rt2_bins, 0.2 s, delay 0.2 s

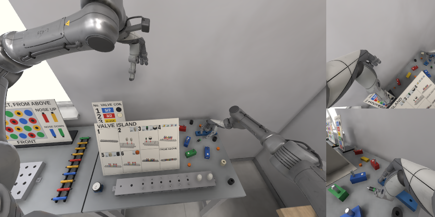R 694 -150 52, -40 44 -80, 74 67 0, 13, tips 15 28 134, 17 68 135, 7 47 80, -11 44 71. L 570 185 539, 0 0 -100, -100 0 0, 104, tips 9 10 133, 25 -112 135, 6 -113 135, -11 -113 131. Base. Head 11 43. Camera 139 15 769, 71 13 -69, 18 -98 0

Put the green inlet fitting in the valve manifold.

0 128 128 128 128 128 128 246 129 127 129 128 130 129 128 128 128 128 128 129 128 128 128 128 128 128 0 128 128 128 128 128 128 128 128 128 128 128 128 128 128 128 128 128
